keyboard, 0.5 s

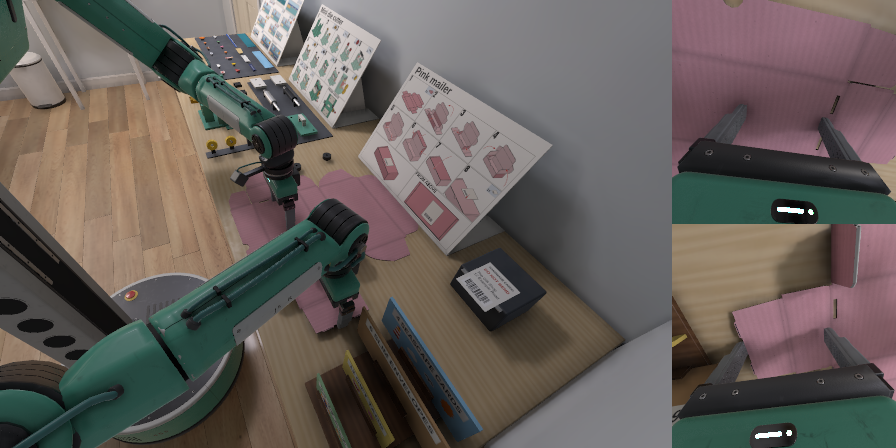R 17 544 307, -2 100 4, -45 -4 89, 106. L -104 554 550, 0 100 0, -45 0 90, 99. Base. Camera 569, 4 74 68, 100 -5 0

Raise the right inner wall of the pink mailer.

R> a8 r32 w17 i4 j2 x2
